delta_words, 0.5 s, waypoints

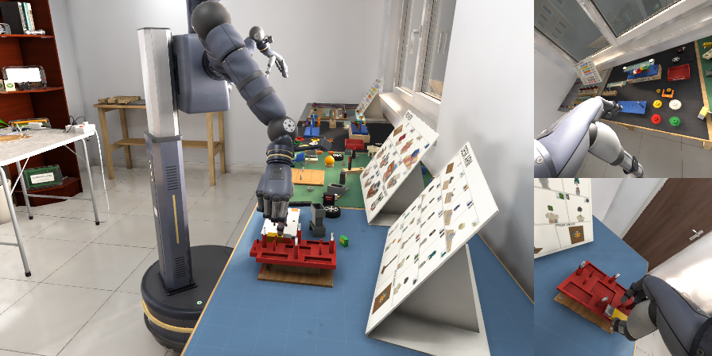R 33 374 744, 0 100 -1, -16 -1 -99, 18, tips 15 25 124, 15 73 126, 7 43 73, -10 42 64, -21 39 59. L 48 120 1922, 0 100 0, -87 0 -50, 96, tips 15 12 123, 21 -106 124, 4 -106 125, -13 -107 122, -28 -104 102. Base. Camera 1216, 0 33 94, 100 0 0

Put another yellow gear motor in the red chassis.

R up 23 tipaway 0 close 2t500500500i501495500m500500500r500500501l500500500 L away 1 tipaway 0 B500500501
